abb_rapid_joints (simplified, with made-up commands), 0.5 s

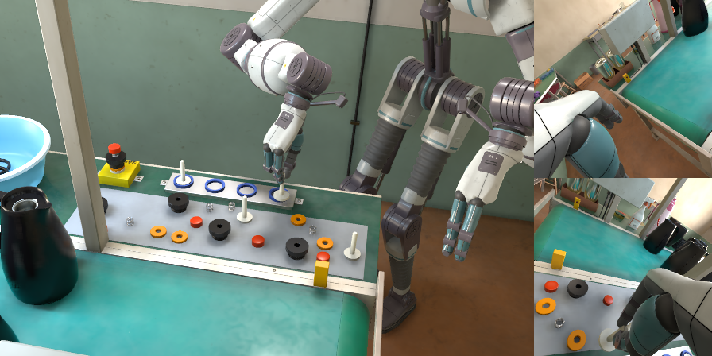R joints 56 26 -65 121 15 -91 60, 564 59 126, 0 1 -100, 98 18 0, 0, tips 21 43 153, 24 70 155, 9 54 84. L joints 14 39 27 128 35 -96 21, 516 522 251, 0 0 -100, -94 -34 0, 119, tips 21 14 152, 30 -130 154, 6 -130 154. Torso joints 513. Base. Camera 1369 933 992, -53 -61 -59, -77 64 3
T_ROB_R: MoveAbsJ [56.2,26.1,-64.5,120.6,14.9,-91.0,60.5], v10, fine, tool0;
T_ROB_R: g_MoveTo 0.0;
T_ROB_R: Set_thumb [21.4,42.6,153.2];
T_ROB_R: Set_index [24.5,70.0,155.1];
T_ROB_R: Set_middle [8.7,54.3,83.8];
T_ROB_L: MoveAbsJ [13.5,39.0,26.8,127.8,34.5,-96.1,21.2], v10, fine, tool0;
T_ROB_L: g_MoveTo 119.0;
T_ROB_L: Set_thumb [21.4,13.5,151.9];
T_ROB_L: Set_index [29.9,-129.6,153.6];
T_ROB_L: Set_middle [5.8,-130.1,154.5];
Set_torso [513.1];
Set_base [0.0,0.0,0.0];

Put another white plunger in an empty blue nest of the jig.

T_ROB_R: MoveAbsJ [55.2,39.2,-58.8,119.7,22.8,-79.5,54.7], v300, fine, tool0;
T_ROB_R: g_MoveTo 0.3;
T_ROB_R: Set_thumb [22.0,47.4,152.0];
T_ROB_R: Set_index [25.2,65.3,153.7];
T_ROB_R: Set_middle [8.6,54.3,83.7];
T_ROB_L: MoveAbsJ [13.5,39.0,26.8,127.8,34.5,-96.2,21.2], v10, fine, tool0;
Set_base [0.0,-0.1,0.0];
